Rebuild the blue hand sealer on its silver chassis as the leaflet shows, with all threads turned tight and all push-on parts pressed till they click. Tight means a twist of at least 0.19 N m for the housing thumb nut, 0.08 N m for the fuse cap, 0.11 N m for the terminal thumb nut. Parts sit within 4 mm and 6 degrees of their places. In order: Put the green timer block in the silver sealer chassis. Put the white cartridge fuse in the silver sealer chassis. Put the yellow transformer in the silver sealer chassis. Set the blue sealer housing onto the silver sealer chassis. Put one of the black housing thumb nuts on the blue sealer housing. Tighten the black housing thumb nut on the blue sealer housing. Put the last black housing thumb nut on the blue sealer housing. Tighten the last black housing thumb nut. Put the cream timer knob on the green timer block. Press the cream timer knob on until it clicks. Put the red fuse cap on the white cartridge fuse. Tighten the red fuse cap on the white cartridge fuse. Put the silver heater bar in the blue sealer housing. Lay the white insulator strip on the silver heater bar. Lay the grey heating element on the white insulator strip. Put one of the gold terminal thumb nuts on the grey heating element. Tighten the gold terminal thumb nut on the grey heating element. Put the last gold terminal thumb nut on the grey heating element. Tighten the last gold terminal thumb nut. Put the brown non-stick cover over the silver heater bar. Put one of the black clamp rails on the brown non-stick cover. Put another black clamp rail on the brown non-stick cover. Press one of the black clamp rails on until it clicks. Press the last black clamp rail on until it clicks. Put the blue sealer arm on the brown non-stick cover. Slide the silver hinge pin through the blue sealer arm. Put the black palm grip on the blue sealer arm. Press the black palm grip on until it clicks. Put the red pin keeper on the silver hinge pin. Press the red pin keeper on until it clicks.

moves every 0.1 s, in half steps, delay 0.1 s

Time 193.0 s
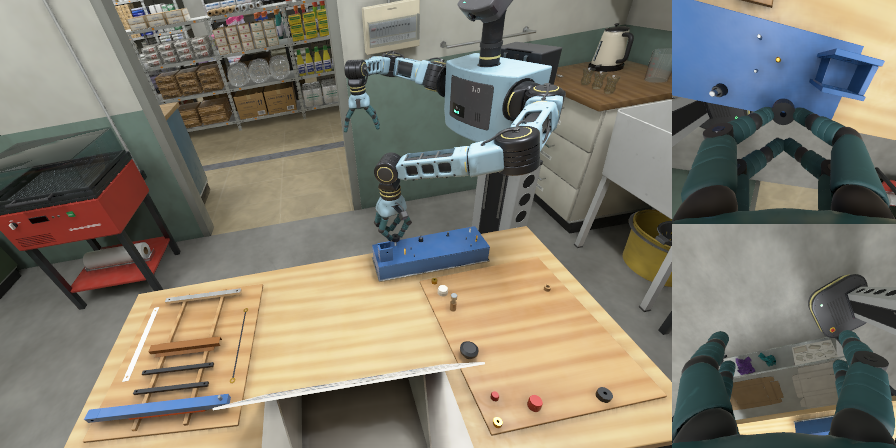C536 R508631593501600500599499489112t519434631i519566631m481566631r481434631e549590656 L522664457500600500405500468018t518516630i519482631m481494627r481506627e593595433

L503504500
L502510499
L502516499
L502520499
L503520500
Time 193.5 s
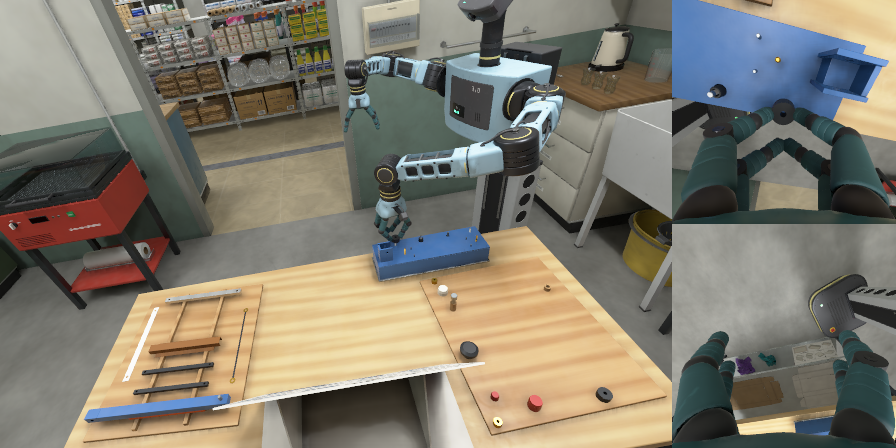C536 R508630593501600500599499489112t519434631i519566631m481566631r481434631e549590656 L521666457500600500405500468018t518516630i519482631m481494627r481506627e593596433

L503518500
L503514500t500486495i499524489
hold
hold
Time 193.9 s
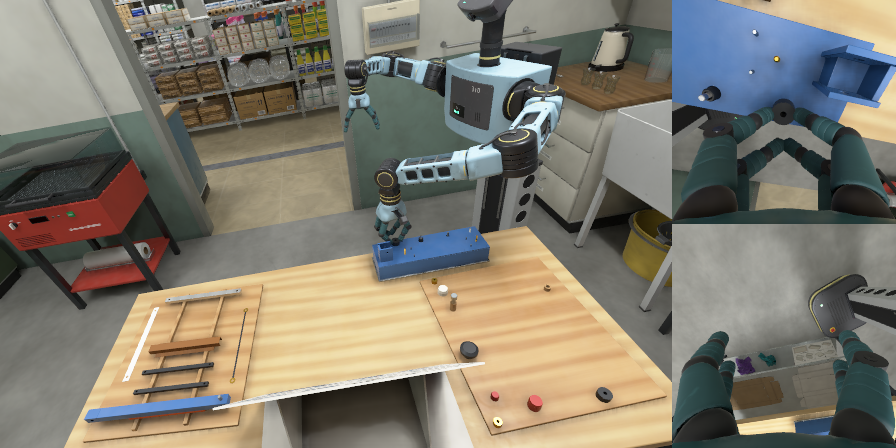C536 R508631593501600500599499489112t519434631i519566631m481566631r481434631e549590656 L521669457500600500405500468018t518516631i519483631m481494627r481506627e593597433

hold
L510502500500548500500
L518502501500596500500e508492494
L524502499500638500500
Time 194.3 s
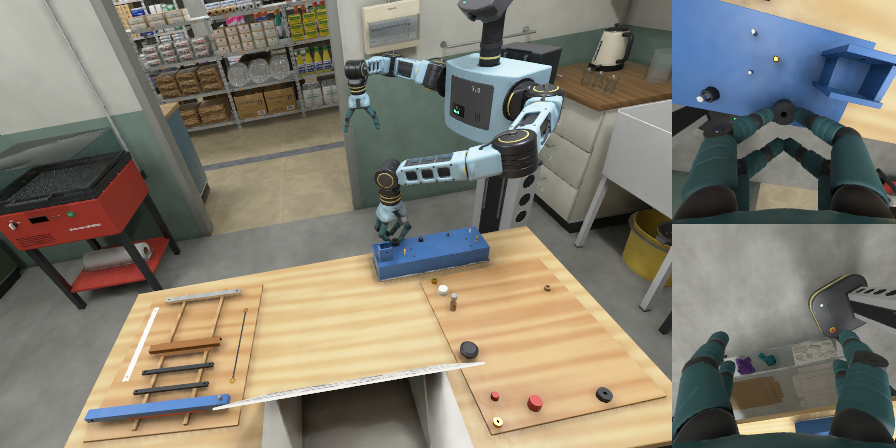C536 R508631593501600500599499489112t519434631i519566631m481566631r481434631e549590656 L522669457500600500404500472018t518517631i519483631m481494627r481506627e593597433

L526502495500656500500
L527502490500660500500
L524502485502662499500
L521502482502662499500
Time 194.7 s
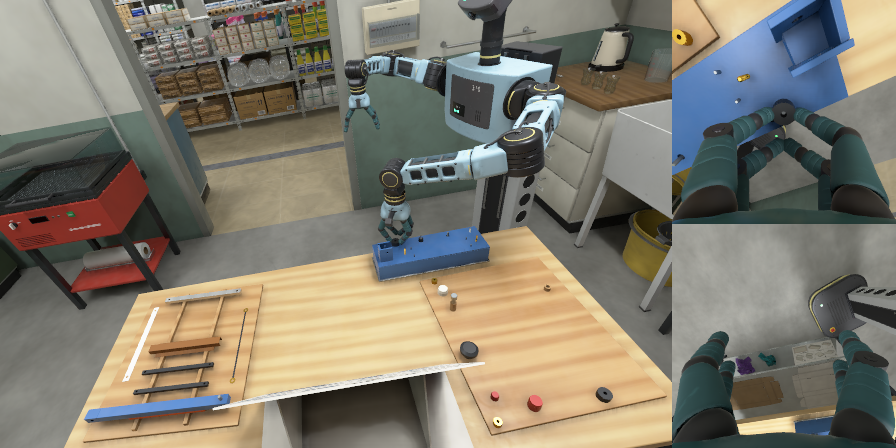C536 R508630593501600500599499489112t519434631i519566631m481566631r481434631e549590656 L525669456500600499411500546018t518517631i519483631m481494627r481506627e596596432

L517502480502656499500
L511502484500616500500
L507502490
hold
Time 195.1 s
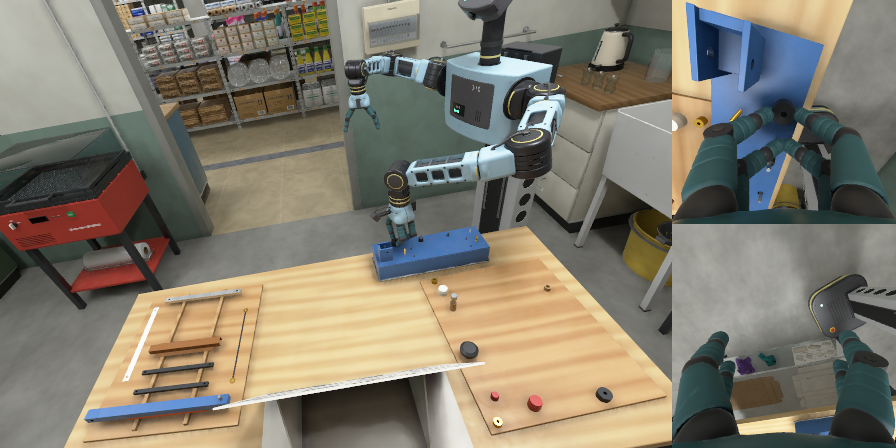C536 R508630592501600500599499489112t519434631i519566631m481566631r481434631e549590656 L528669453500600500472500596018t518517631i519483631m481494627r481506627e599596430

hold
hold
hold
L501502502502494499500t500489496i499518492m500508496r500492496
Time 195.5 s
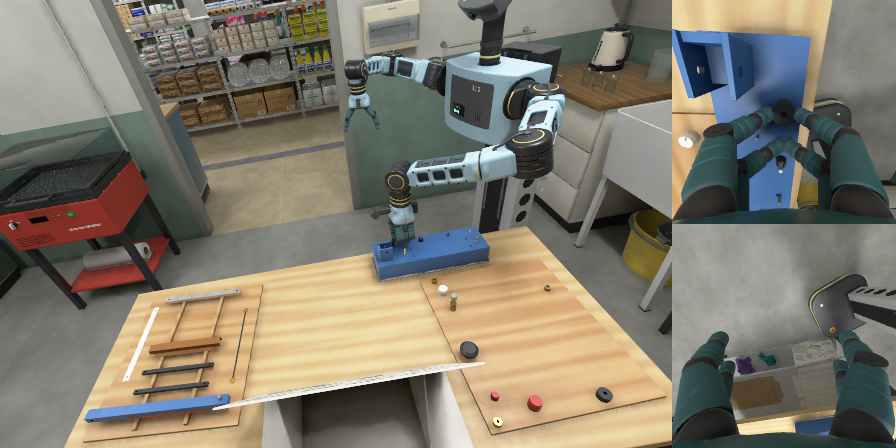C536 R508631593501600500599499489112t519434631i519566631m481566631r481434631e549590656 L528669453500600500484500599018t518517631i519483631m481494627r481506627e599596429

L501502504502482499500t500496499i500506498m500503499r500497499
L497502510502442499500t500501500i500499500m500499500r500501500
L495502516500398500500t500503500i500497500m500497500r500503500e486498508
L490500517500364500500t500505500i500496500m500495500r500505500e483498510
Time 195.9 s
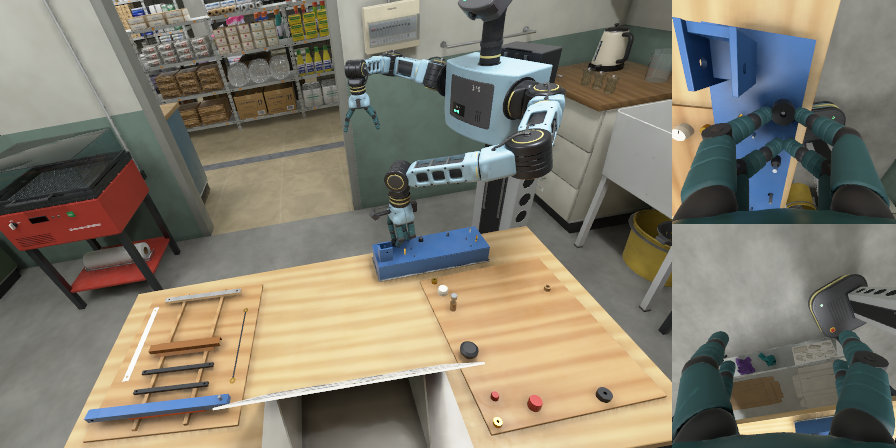C536 R508630593501600500599499489112t519434631i519566631m481566631r481434631e549590656 L528669454500600500470500595021t518518631i519481631m481493627r481507627e599596430

L486498518500346500500t500506500i500495500m500490502r500510502e481496512
L484498515500342500500t500503500m500489503r500511503
L480498510500340500500i500499500m500490503r500510503
L479498506500340500500m500493502r500507502
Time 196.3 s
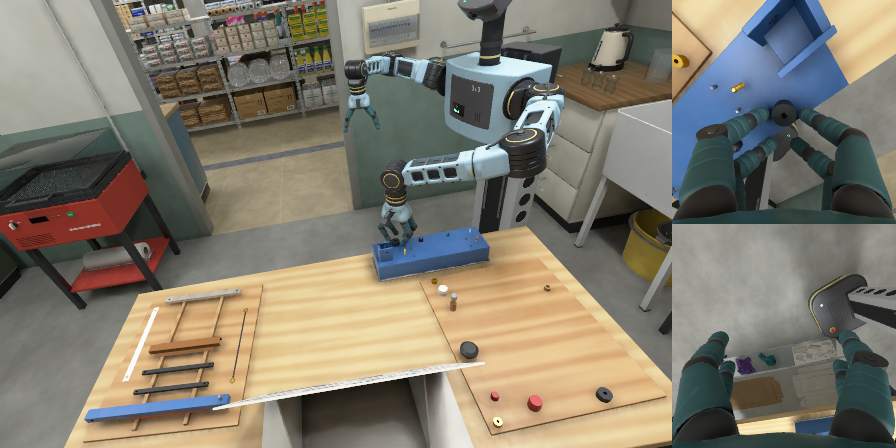C536 R508631593501600500599499489112t519434631i519566631m481566631r481434631e549590656 L525669456500600500410500544031t518523631i519476631m481483629r481517629e596596431

L478498501500346500500i500501500
L484498499500386500500r500503501
Lm500498501
L499500498498472501500
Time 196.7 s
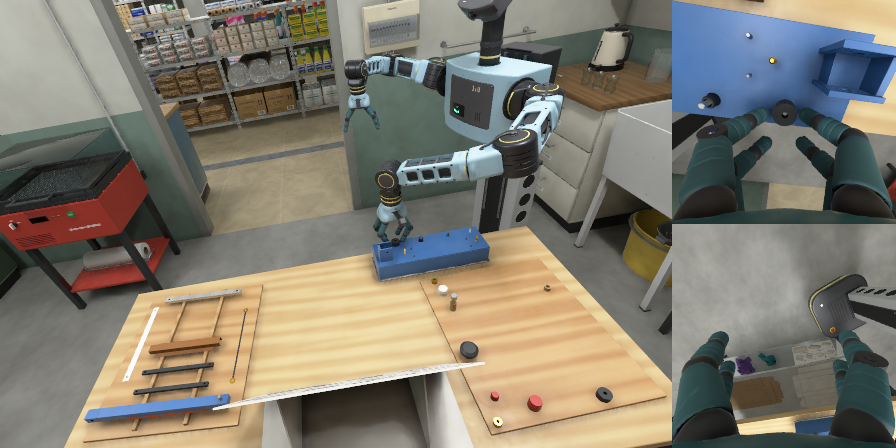C536 R508630593501600500599499489112t519434631i519566631m481566631r481434631e549590656 L522669457500600500404500471030t518523631i519477631m481478630r481522631e593597433

hold
hold
L502498499500500500500
hold
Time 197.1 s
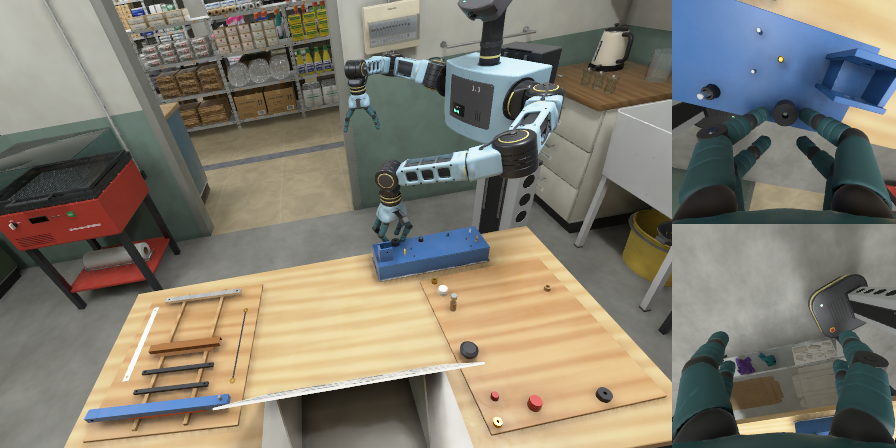C536 R508630593501600500599499489112t519434631i519566631m481566631r481434631e549590656 L522669457500600500407500464030t518523631i519477631m481477631r481522631e593597433

hold
L503498500t500495500i500505500m500505500r500496500
L504498502500510500500
L511498502500550500500t501500500i500501500m500502500r500499500
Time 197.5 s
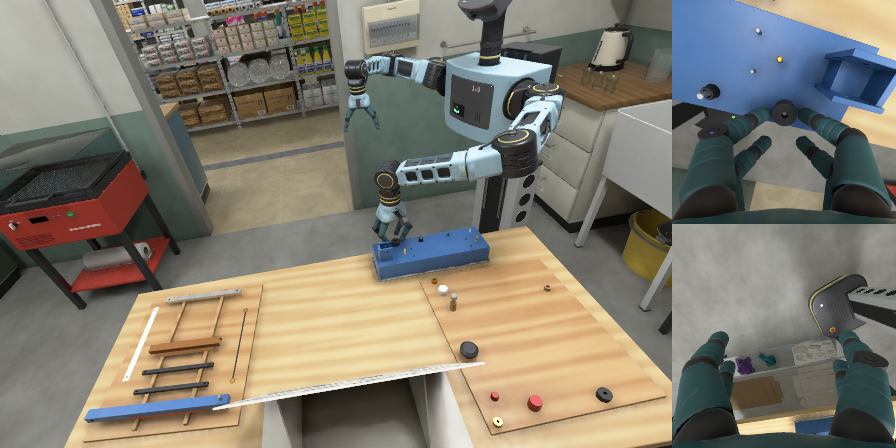C536 R508631593501600500599499489112t519434631i519566631m481566631r481434631e549590656 L521669457500600500407500464025t518520631i519479631m481479631r481521631e593597433

L518498501500598500500t500497499i500505498m500506498r500494498
L524498499501636502500t500493497i500510496m500511496r500489496
L526500495502656499500t500489496i500516494m500517494r500483494e519494488
L527500490502662499500m500513495e514490489
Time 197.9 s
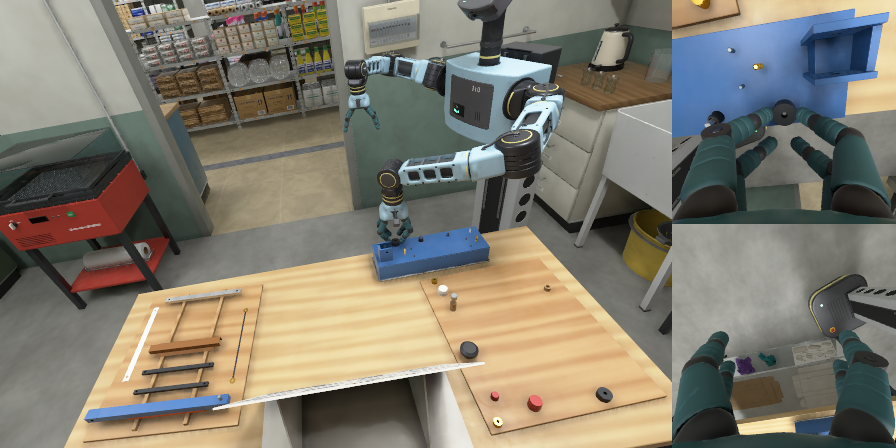C536 R508631593501600500599499489112t519434631i519566631m481566631r481434631e549590656 L524669457500600500401500513020t518518630i519482630m481487629r481513629e594597432

Re500498497 L524498485500664500500i500515495
L520498480500666500500m500504499r500496499
L514498479500658500500t500491498i500513496m500502499r500498500
L510498483500616500500t500492498i500512496r500499500
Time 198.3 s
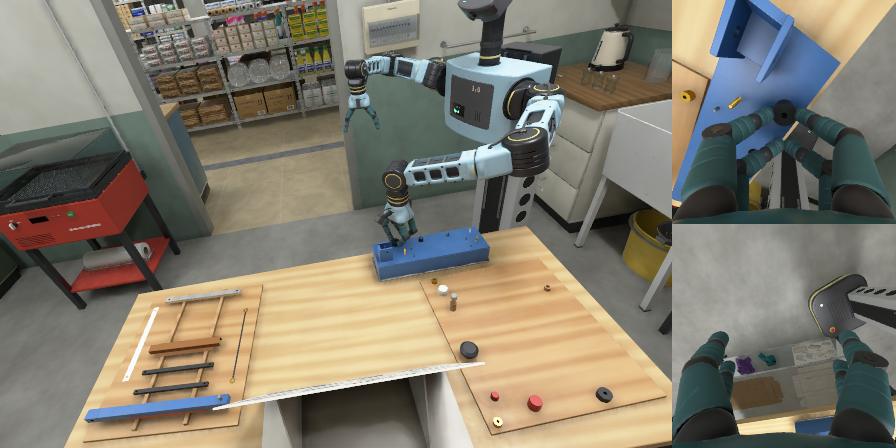C536 R508630593501600500599499489112t519434631i519566631m481566631r481434631e549590656 L527669454500600500447500585019t519518630i519483630m481494627r481507627e597595431

L506498491500568500500t500493499i500511497m500501500r500500501
Lt500495499i500508498m500497501r500503501
Lt500497499i500506498m500495502r500505501
Lt500498500i500504499m500494502r500505502
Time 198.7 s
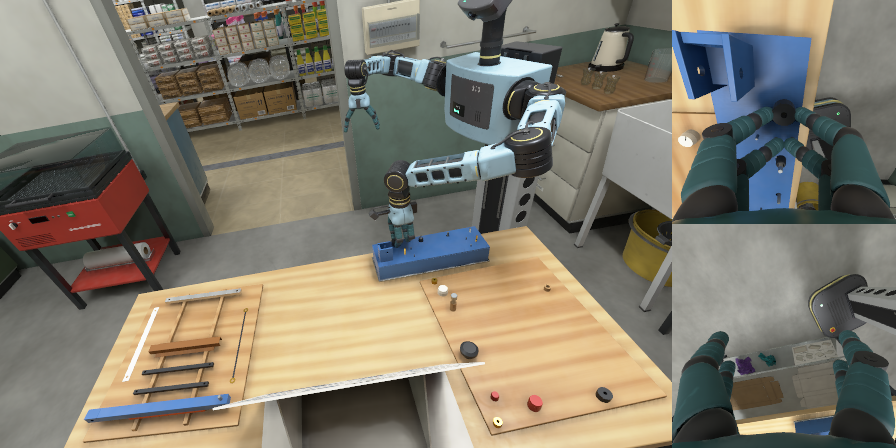C536 R508631593501600500599499489112t519434631i519566631m481566631r481434631e549590656 L528669453501600500484500599020t519518631i519482631m481492628r481508628e598595430

Lt500499500i500503499m500494502r500505502
L503500500i500502500m500497501r500503501
L503500500500494500500t500499500i500501500m500501500r500499500
L501500502500482500500t500501500i500499500m500502499r500498499
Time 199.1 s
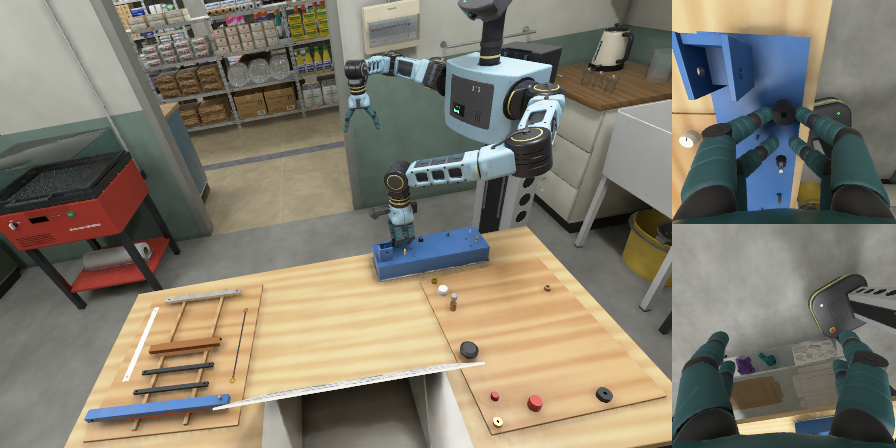C536 R508630593501600500599499489112t519434631i519566631m481566631r481434631e549590656 L528669453500600500484500599022t519518631i519481631m481487630r481513630e598595430

L499500508500442500500t500503500i500497500m500500499r500501499
L495500514500398500500t500504499i500496499m500498499r500503499
L492500519500364500500i500498500m500496500r500505500
L487500520500348500500t500501500i500499500m500493501r500506501
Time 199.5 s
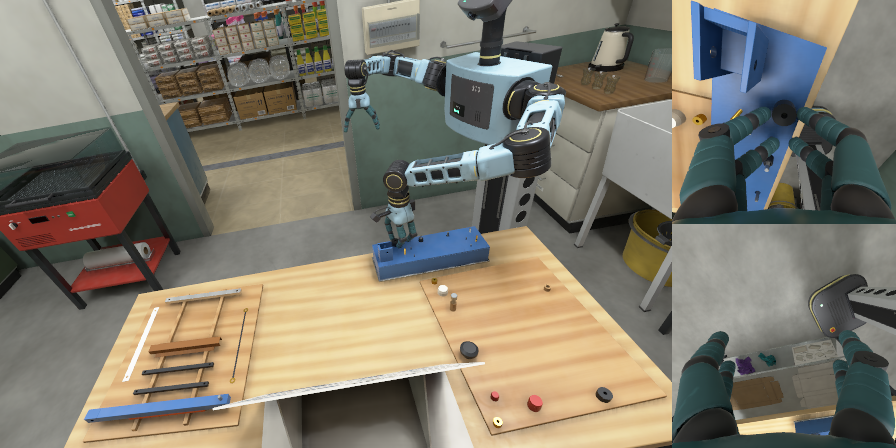C536 R508631593501600500599499489112t519434631i519566631m481566631r481434631e549590656 L527669454501600500453500588028t519522631i519478631m481487629r481514629e598595430

L483500518500342500500m500493502r500506502
L481500512500340500500m500494502r500506502
L479498506500340500500m500496501
L478498501498346501500t500501500m500497501
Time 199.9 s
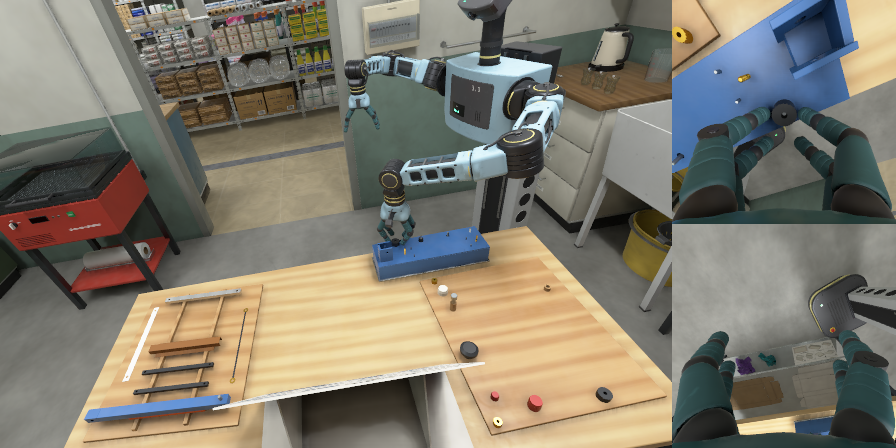C536 R508631593501600500599499489112t519434631i519566631m481566631r481434631e549590656 L524669457501600501403501524029t519522631i519478631m481480630r481520631e595597432

L484498499498386501500
Lr500501500
hold
hold
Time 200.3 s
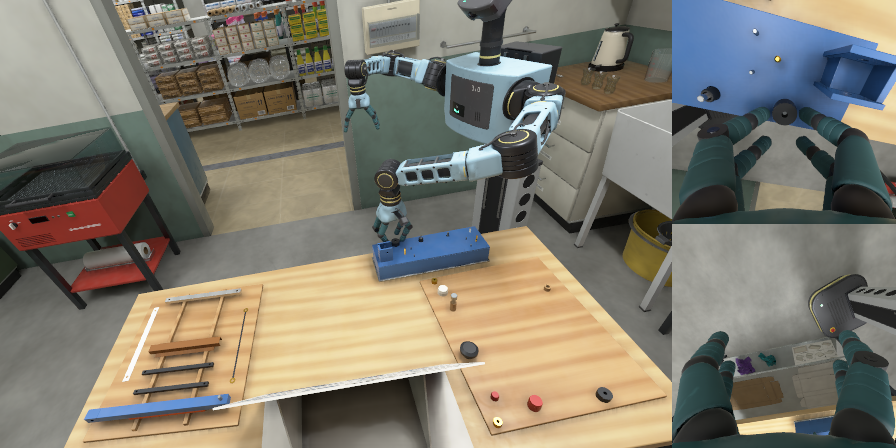C536 R508631593501600500599499489112t519434631i519566631m481566631r481434631e549590656 L521669457500600500406500466030t519523631i519478631m481478631r481522631e593597433

hold
hold
L502500499t500495500i500504500m500504500r500496500
L503500498501508502500
L510500500501550502500t500499500i500501500m500501500r500499500e505496496
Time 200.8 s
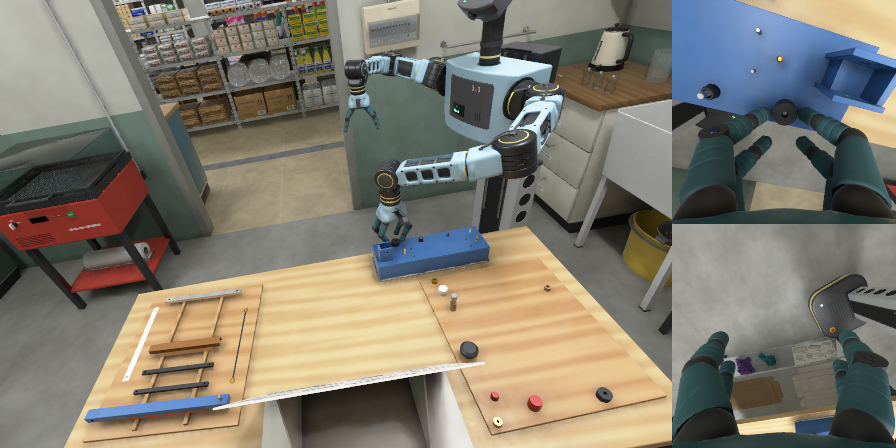C536 R508631593501600500599499489112t519434631i519566631m481566631r481434631e549590656 L521669457500600500406500465026t519521631i519479631m481479631r481521631e593597433

L518500501500598500500t500497499i500506498m500507498r500494498e508492494
L524498499500636500500t500493497i500512496m500512496r500488496
L526498495500656500500t500489496i500517494m500517494r500483494
L524498489500662500500
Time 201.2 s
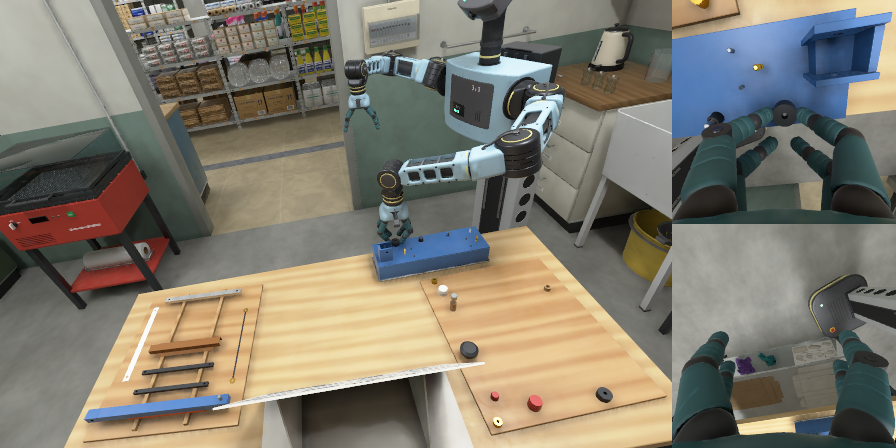C536 R508631593501600500599499489112t519434631i519566631m481566631r481434631e549590656 L524670457500600500401500513020t519518630i519483630m481488629r481513629e594596432

L524498485500664500500t500490497
L520498480500666500500t500491497i500514495m500503499r500497499
L516498478500658500500t500493498i500512496m500501500r500499500
L510498483500616500500t500494499i500510497m500499501r500501501
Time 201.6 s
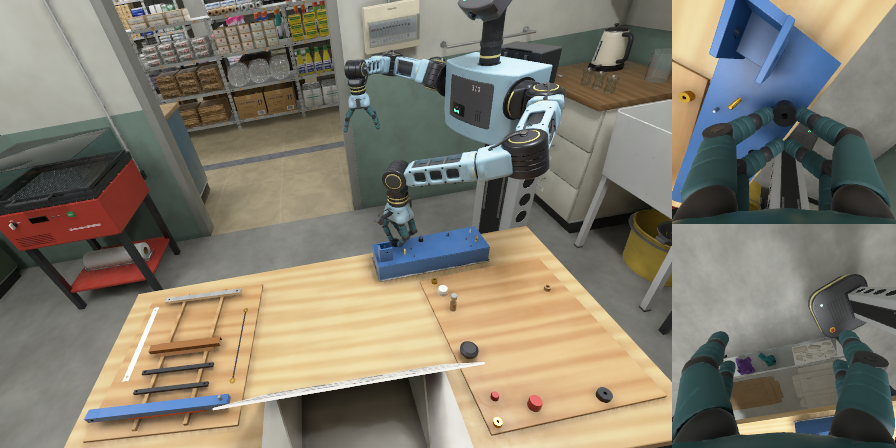C536 R508630593501600500599499489112t519434631i519566631m481566631r481434631e549590656 L527670454500600500447500585019t519518630i519483630m481494627r481507627e597596431

L506498491500568500500t500495499i500508498m500497501r500503501
Lt500496499i500506498m500496501r500504501
Lt500497500i500505499m500495502r500505502
Lt500498500i500504499m500495502r500505502
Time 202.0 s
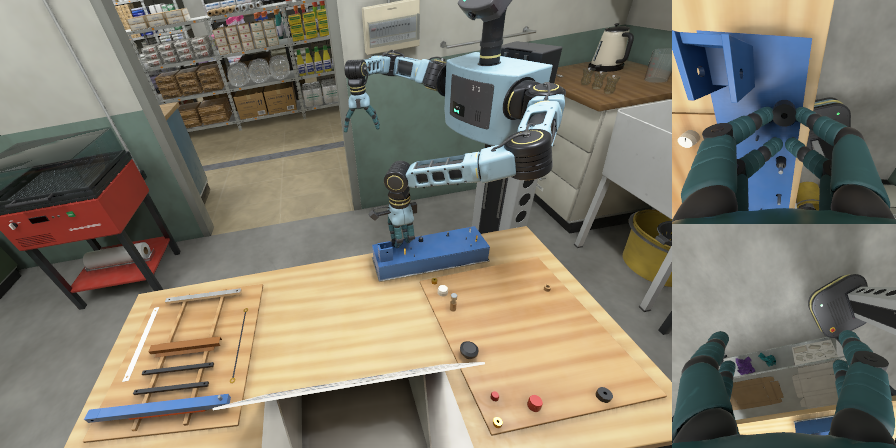C536 R508630592501600500599499489112t519434631i519566631m481566631r481434631e549590656 L528669453501600500484500599020t519518631i519482631m481491628r481510628e599597430

Li500503499
Lt500499500i500502500
L503500500500494500500i500501500m500501500r500499500
L501500502500482500500t500501500i500499500m500501499r500499499
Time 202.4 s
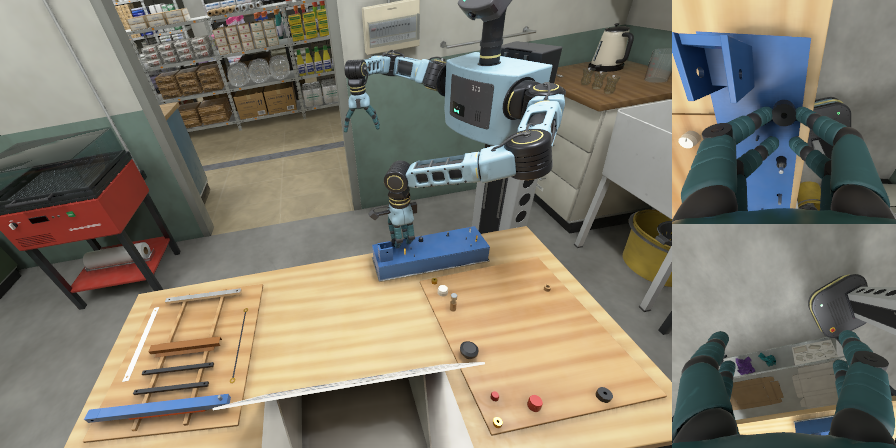C536 R508631593501600500599499489112t519434631i519566631m481566631r481434631e549590656 L528669453501600500484500599022t519519631i519481631m481487630r481514630e599597430

L499500508500442500500t500503499i500497499m500499499r500501499e489496506
L495500514500398500500t500504500i500496500m500497500r500503500
L492498519500364500500i500498500m500495500r500505500
L487498520500348500500i500499500m500493501r500506501
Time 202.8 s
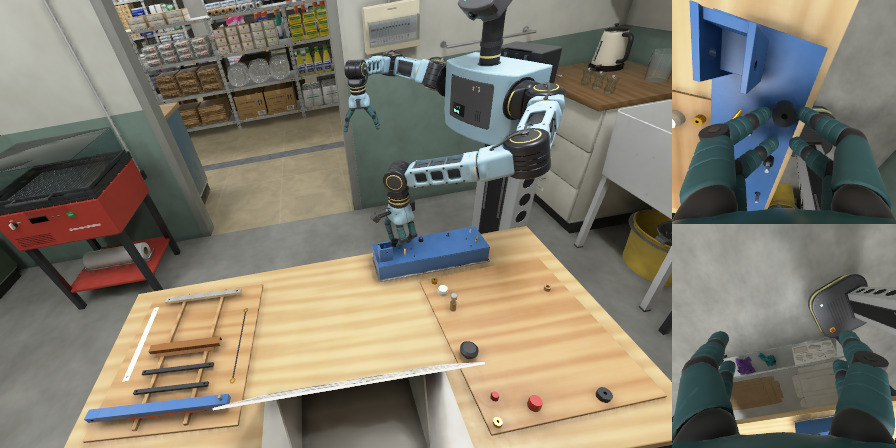C536 R508631593501600500599499489112t519434631i519566631m481566631r481434631e549590656 L527669454501600500453500588028t519522631i519478631m481486629r481515629e598596430

L485498516500342500500i500499500m500494501r500506501
L481500512500338500500m500495501r500505501
L478500504500338500500e476500515
L478500501500346500500m500498501r500502501
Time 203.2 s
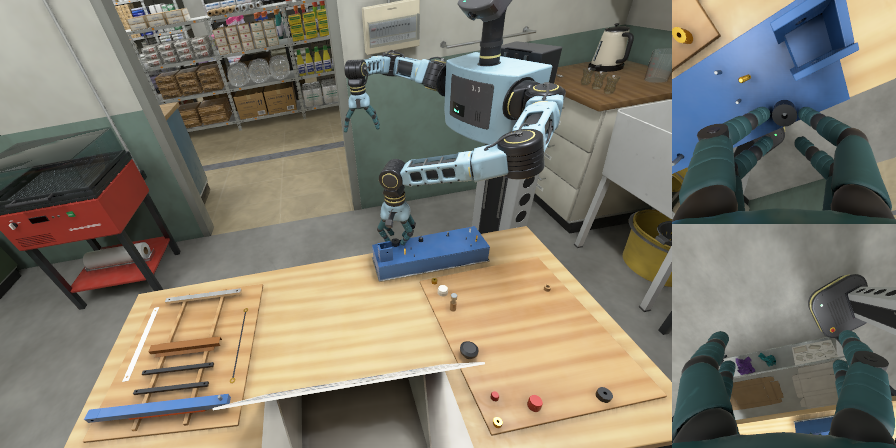C536 R508630593501600500599499489112t519434631i519566631m481566631r481434631e549590656 L524669456500600501403500524029t519523631i519477631m481479630r481521630e595597432

L484498499498386501500m500498501
hold
hold
hold
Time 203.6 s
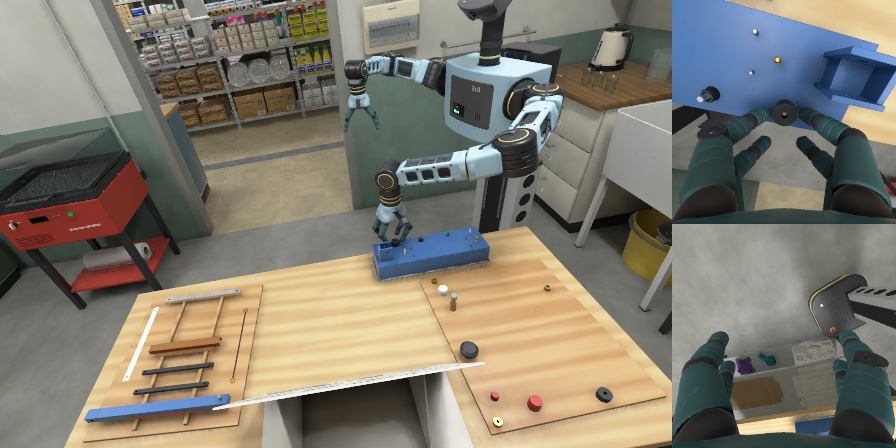C536 R508631593501600500599499489112t519434631i519566631m481566631r481434631e549590656 L521669456500600500406500466030t519523631i519477631m481477631r481522631e593597433

hold
L502500499
Lt500495500i500505500m500505500r500496500
Lt500496499i500504499m500505499r500496499
L504498499502508499500t500496500i500504500m500504500r500496500
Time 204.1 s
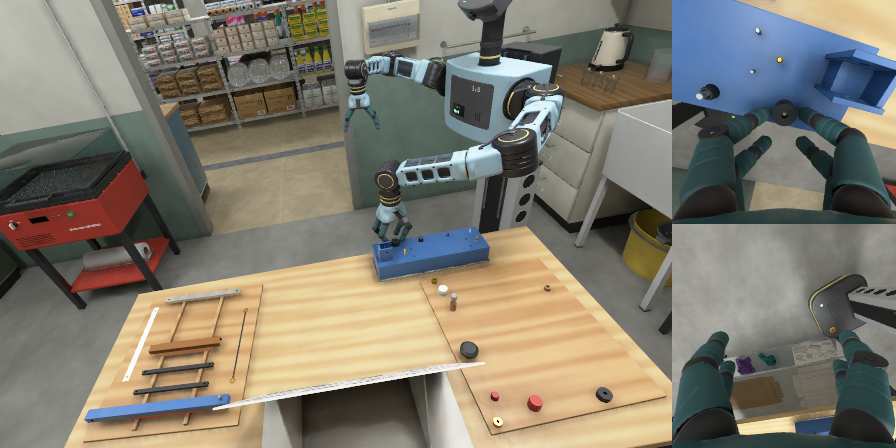C536 R508631593501600500599499489112t519434631i519566631m481566631r481434631e549590656 L521669456500600500407500464025t519520631i519479631m481479631r481521631e593597433

L510498500502550499500t500496499i500505499m500506499r500495499
L518498501502598499500t500493498i500511497m500511497r500489497
L524500499500636500500t500490496i500515494m500515494r500485494
L526500495501656502500t500492497i500512496m500509496r500491497
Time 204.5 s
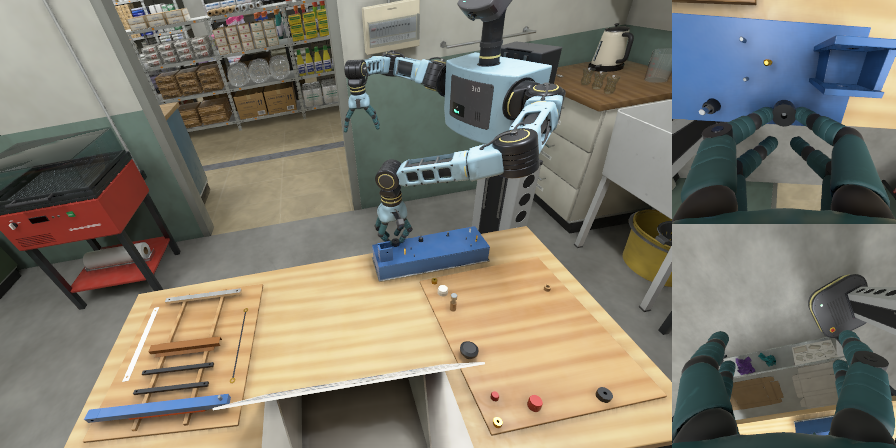C536 R508631593501600500599499489112t519434631i519566631m481566631r481434631e549590656 L523669457501600501400501492019t519518631i519482631m481488629r481513629e593597433

L526500491501662502500t500493498i500509497m500502499r500498499
L524498485500664500500t500495499i500507498m500496502r500504502e519496488
L520498480500666500500t500496500i500505499m500495503r500505503e511492492
L516498478500658500500t500497499i500504499m500495502r500506502
